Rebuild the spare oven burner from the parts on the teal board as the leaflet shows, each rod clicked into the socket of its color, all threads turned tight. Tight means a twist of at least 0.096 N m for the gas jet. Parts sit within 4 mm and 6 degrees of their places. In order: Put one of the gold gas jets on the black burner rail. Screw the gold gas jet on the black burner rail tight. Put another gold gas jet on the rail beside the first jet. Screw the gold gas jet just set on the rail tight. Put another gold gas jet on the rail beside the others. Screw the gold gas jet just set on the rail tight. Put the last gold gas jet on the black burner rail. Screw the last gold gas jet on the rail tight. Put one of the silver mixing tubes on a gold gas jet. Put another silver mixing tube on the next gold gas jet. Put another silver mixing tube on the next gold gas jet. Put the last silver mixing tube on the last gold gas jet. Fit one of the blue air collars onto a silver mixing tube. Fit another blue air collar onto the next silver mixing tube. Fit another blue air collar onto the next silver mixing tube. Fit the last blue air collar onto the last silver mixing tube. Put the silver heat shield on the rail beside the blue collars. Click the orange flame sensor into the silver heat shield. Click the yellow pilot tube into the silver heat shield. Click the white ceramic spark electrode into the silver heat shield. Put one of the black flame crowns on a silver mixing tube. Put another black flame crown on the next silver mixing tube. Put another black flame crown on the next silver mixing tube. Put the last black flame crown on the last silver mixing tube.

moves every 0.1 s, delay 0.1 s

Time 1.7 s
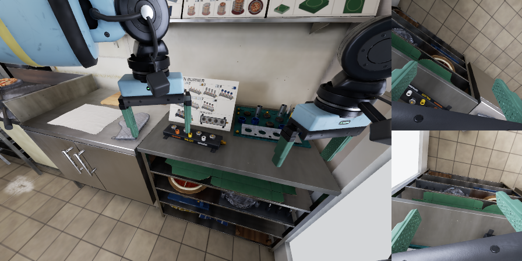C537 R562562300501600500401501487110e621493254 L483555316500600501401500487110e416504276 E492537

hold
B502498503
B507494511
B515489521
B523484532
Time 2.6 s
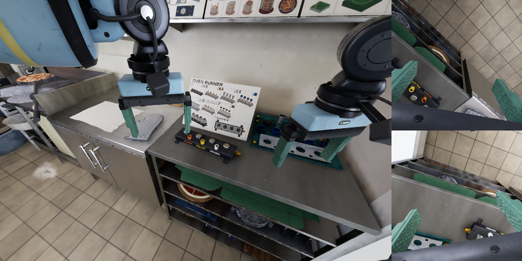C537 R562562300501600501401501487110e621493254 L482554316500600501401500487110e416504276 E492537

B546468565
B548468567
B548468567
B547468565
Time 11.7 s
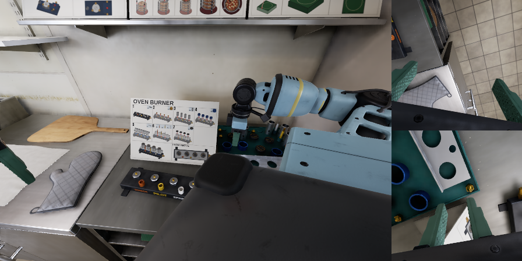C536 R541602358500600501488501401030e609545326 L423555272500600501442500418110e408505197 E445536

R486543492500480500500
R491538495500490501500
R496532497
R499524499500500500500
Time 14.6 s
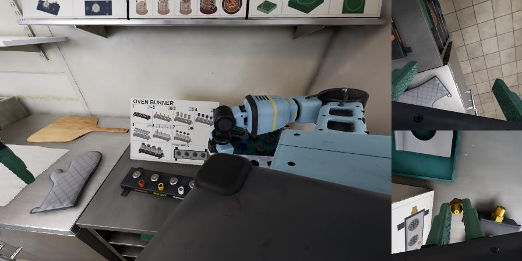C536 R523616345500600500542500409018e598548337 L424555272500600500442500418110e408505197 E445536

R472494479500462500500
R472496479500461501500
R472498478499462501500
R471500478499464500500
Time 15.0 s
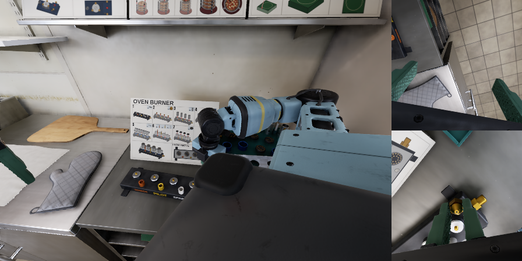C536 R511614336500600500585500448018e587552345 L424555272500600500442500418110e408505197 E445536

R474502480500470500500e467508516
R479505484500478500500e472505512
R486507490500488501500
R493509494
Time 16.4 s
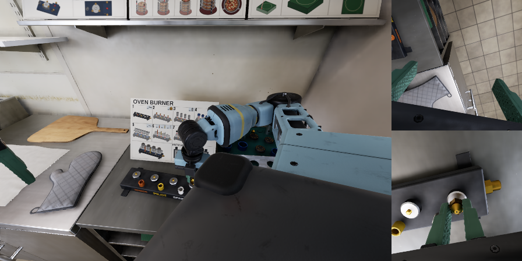C536 R500619329500600500598500480018e573556352 L423555272500600500442500418110e408505197 E445536

R500506500
R500504500
R500500500
hold
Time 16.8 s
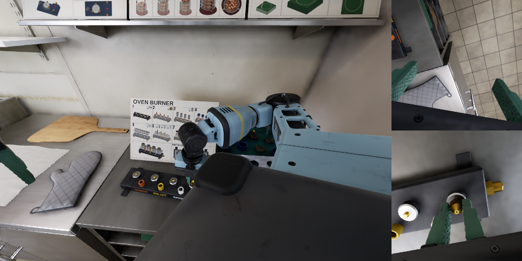C536 R500621329500600500598500480018e573557352 L423555272500600501442500418110e407505197 E445536

hold
hold
hold
hold
R500500500500522500500
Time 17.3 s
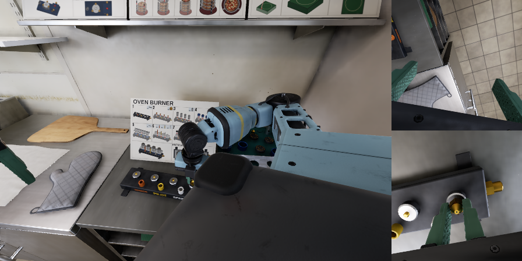C536 R500621329500600500598500480018e573557352 L423555272500600500442500418110e408505197 E445536

R500500500500544500500
R500500500500551499500
R500500500500551499500
R500500500500551499500
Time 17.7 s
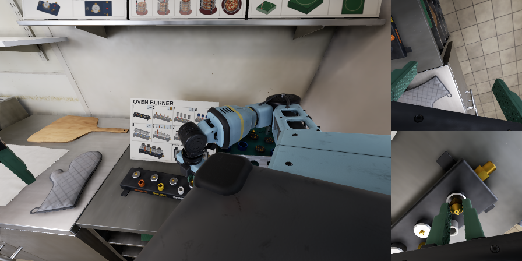C536 R500621329500600500561500421018e573557352 L423555272500600500442500418110e408505197 E445536

R500500500500551499500
R500500500500552499500
R500500500500552499500e499497501
R500500500500552499500
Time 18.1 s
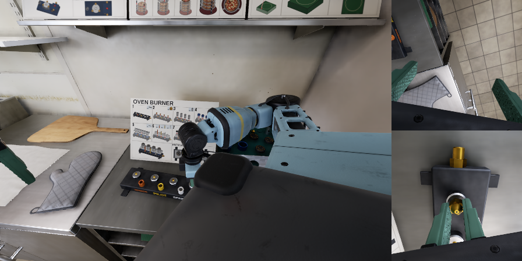C536 R500621329500600500488500401018e573557352 L423555272500600500442500418110e408505197 E445536

R500500500500552499500
R500500500500552499500
R499500500500552499500
R499500500500551500500
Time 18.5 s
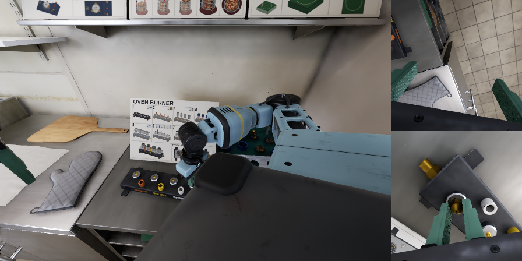C536 R500621329500600500421500439018e573558352 L423555272500600500442500418110e408505197 E445536

R499500500501551500500
R499500500501552499500
R499500500500552500500
R499500500500551500500
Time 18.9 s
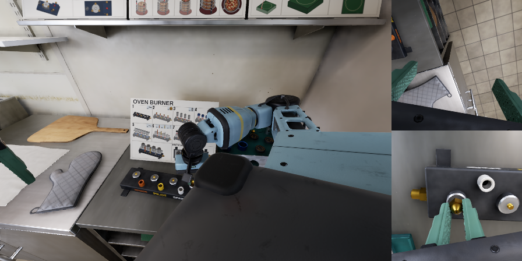C536 R500621329500600500401500512018e573558351 L423555272500600500442500418110e408505197 E445536

R499500500501551500500e500497501
R499500500500552500500
R499500500500549500510
R499500500501530500500
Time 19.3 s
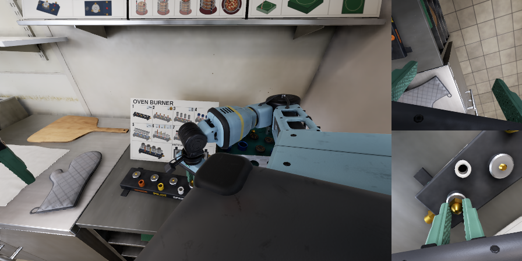C536 R500621329499600500436500577021e573558351 L423555272500600500442500418110e407505197 E445536

R500500500500511500500
hold
R500500500500496500500
R500500500500477500500
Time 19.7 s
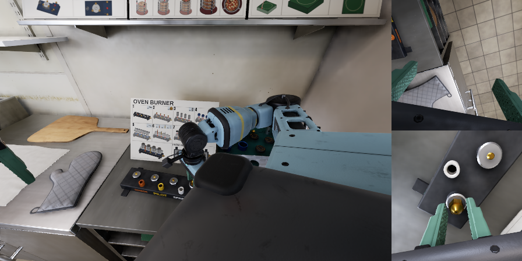C536 R500621329499600500442499582028e573558351 L423555272500600500442500418110e408505197 E445536

R500501500500457500500
R500501500500449500500
R500500500500447500500
R500500500500447500500
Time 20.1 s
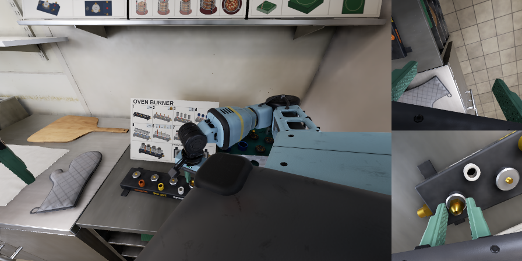C536 R500621329500600500403500524028e573558351 L423555272500600500442500418110e408505197 E445536

R500500500500447501500
R500500500500446501500e501495500
R500500499500447500500
R500500500500447500500
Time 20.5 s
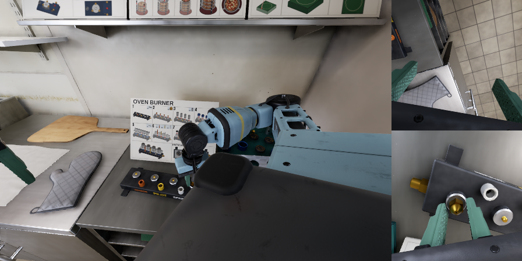C536 R500621329499600501416499446028e573557352 L423555272500600501442500418110e408505197 E445536

R500501500500447500500
R500500500500447500500
R501500500500447500500
R501500500500447500500
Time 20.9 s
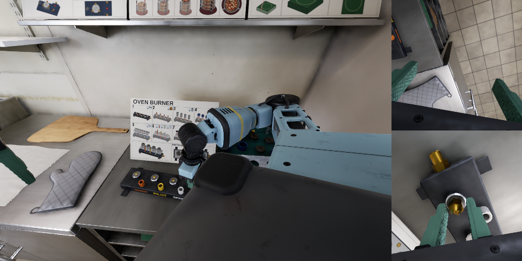C536 R500621329499600500480500402028e573558351 L423555272500600500442500418110e408505197 E445536

R500500500500447500500
R500500500500447500500
R500500500500448500500
R500500500500447500500e499497501
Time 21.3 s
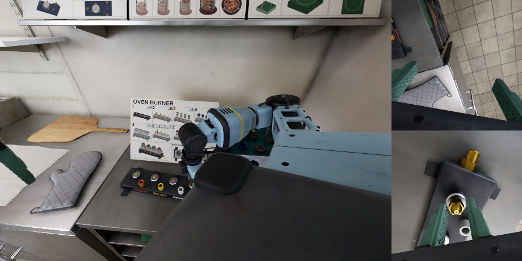C536 R500621329500600500557500418028e573558352 L423555272500600500442500418110e408505197 E445536

R500500500500447500500
R500500501500447501500
R500500500500447501500
R500500500500447500500
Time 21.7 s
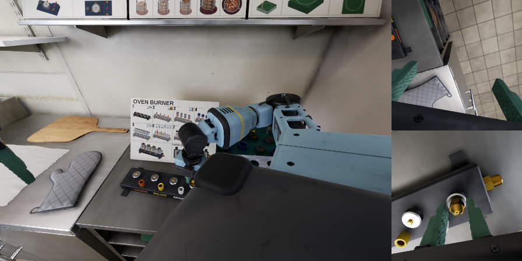C536 R500621329499600500599501484028e573557351 L423555272500600501442500418110e408505197 E445536

R500500500500446500500
R500500501500447500500
R500500501500447500500
R500500500500447501500e500496500
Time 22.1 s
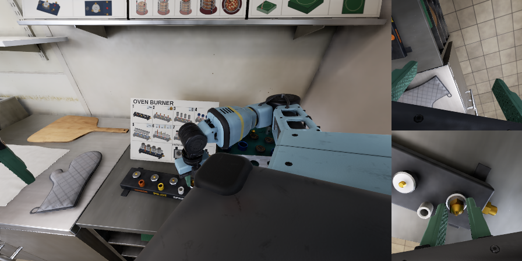C536 R500621329500600500580500560028e573557352 L423555272500600500442500418110e408505197 E445536

R500500500500451501500
R500500500500469500500
R500500500500489500500
hold
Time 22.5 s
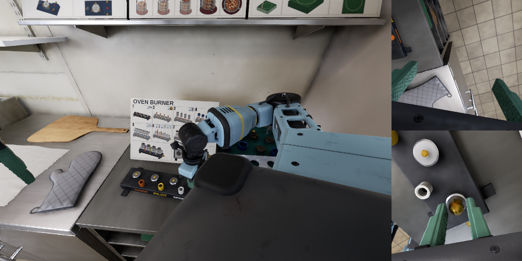C536 R500621329499600501543500590028e573556352 L424555272500600500442500418110e408505197 E445536

R500500500500500500472
hold
hold
hold
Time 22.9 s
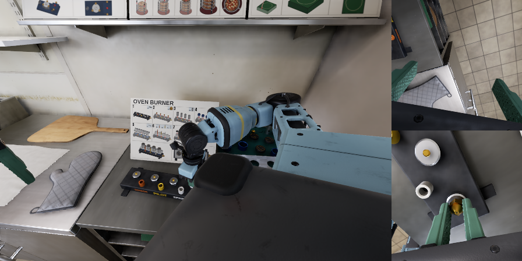C536 R500621329499600500543500590018e573556352 L424555272500600500442500418110e408505197 E445536

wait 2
R500500500500523500500
R500501500500545500500
R500501500500552500500
R500501500500552499500
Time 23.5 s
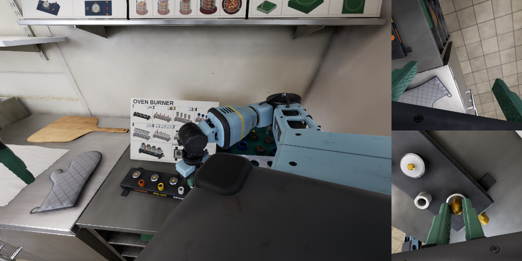C536 R500621329499600500583500556018e573557352 L423555272500600501442500418110e408505197 E445536

R500501500500553499500
R500501500500553500500
R500501500500553500500e499498500
R500501500500553499500
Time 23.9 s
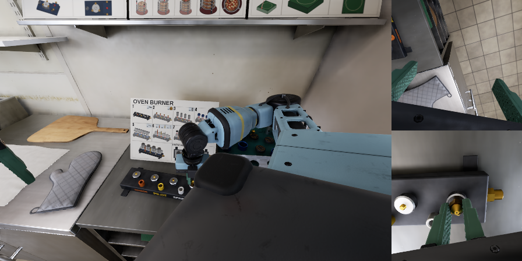C536 R500621329499600500598501479018e573557352 L423555272500600500442500418110e408505197 E445536

R500501500500553499500
R500501500500553499500
R500501500500553500500
R499501500500553500500
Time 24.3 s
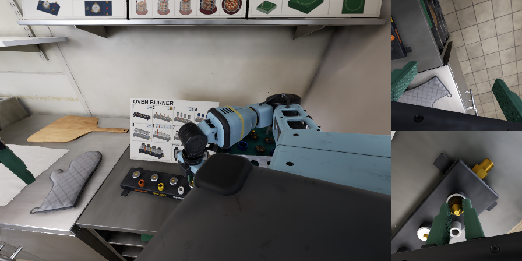C536 R500621329499600501552501415018e574557351 L423555272500600500442500418110e408505197 E445536

R499501500500552499500
R499501500500553500500
R499501500500553500500e500498500
R499501500500553500500
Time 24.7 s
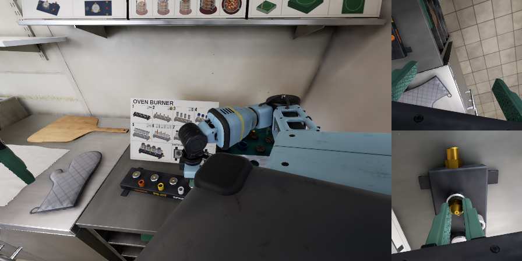C536 R500621329500600501475500403018e573558352 L423555272500600500442500418110e407505197 E445536

R499501500500553500500
R499501501500553500500
R499501501500553500500
R499501501500553500500
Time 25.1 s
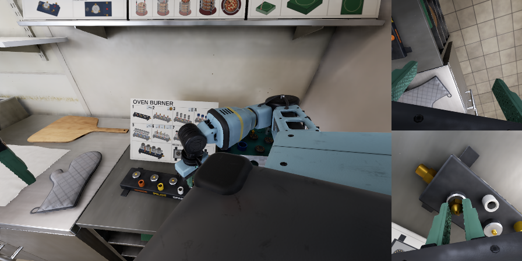C536 R500622329499600500413500450018e573558352 L423555273500600500442500418110e407505197 E445536

R499501501500553500500
R500501501500553500500e498498500
R500501501500553500500
R500501501500553500500
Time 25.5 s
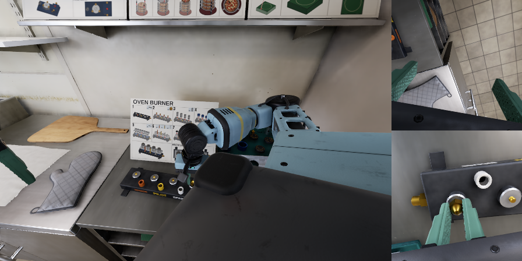C536 R500621329499600500404499528018e573558352 L423555272500600500442500418110e408505197 E445536

R500501501500552500500
R500501501500549499510
R500501501500531499500
R500501501500511500500
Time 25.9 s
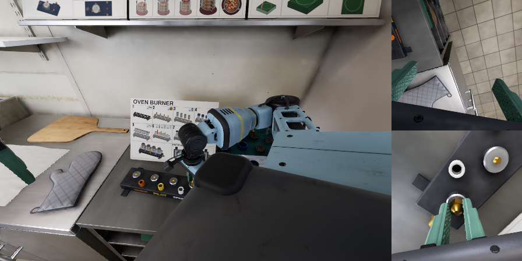C536 R500622329500600500441500581028e573559351 L423555272500600501442500418110e408505197 E445536

hold
R500499499500496500500
R500500499500477500500
R500500500500458500500
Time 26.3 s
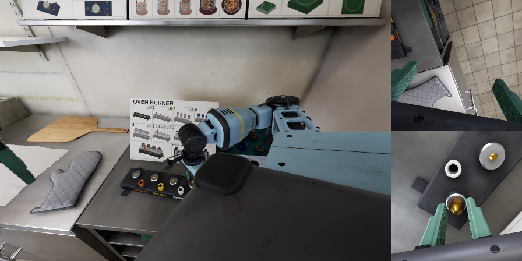C536 R500622329500600501431499573028e573559351 L423555272500600501442500418110e408505197 E445536

R500500500500449500500
R500500500499447500500e500496501
R500500500499446500500
R500500500500447501500
